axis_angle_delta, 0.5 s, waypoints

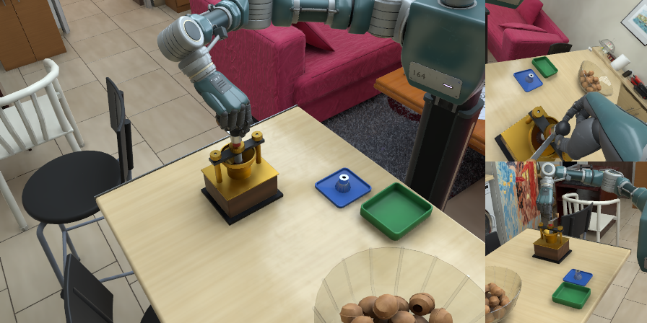R 569 -182 211, -1 0 -100, -22 98 0, 14, tips 16 27 124, 16 67 125, 7 45 63, -10 43 56, -22 42 50. Camera 1013 424 796, -45 -59 -67, -76 65 -7

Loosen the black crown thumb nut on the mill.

position: 0.0 -0.1 0.0; rotation: -0.01 0.00 -1.00 56.1; gripper: 2.1; thumb: 0.0 -0.7 0.0; index: -0.1 0.5 0.0; middle: 0.0 -0.2 0.9; ring: 0.0 -0.3 0.7; little: 0.1 -0.2 0.5
